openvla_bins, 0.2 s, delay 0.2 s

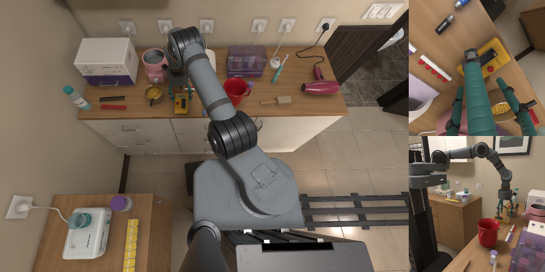R -128 -227 1010, -2 38 93, 8 92 -38, 94. Base. Camera 903, 0 -40 -92

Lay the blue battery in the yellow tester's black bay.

157 143 123 133 103 56 89 128 128 128
